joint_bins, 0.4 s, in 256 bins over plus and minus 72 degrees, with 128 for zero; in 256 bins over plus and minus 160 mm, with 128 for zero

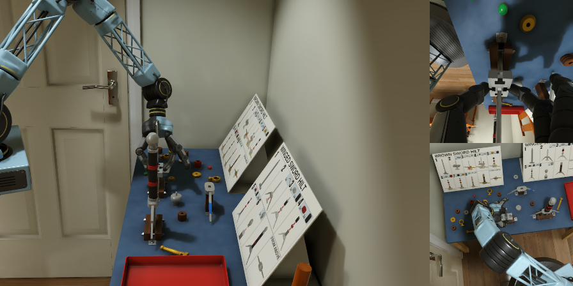R joints -36 41 -26 111 -12 49 44, 605 34 103, -16 -49 -86, 93 -36 3, 36, tips 0 -35 176, 30 104 172, 0 24 178, -30 104 171. Torso joints 448. Camera 113 -1361 791, 42 82 -37, 90 -44 4

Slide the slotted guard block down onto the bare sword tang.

128 129 128 128 128 127 128 36 128 130 127 128 124 130 128 126 127 128 124 130 128
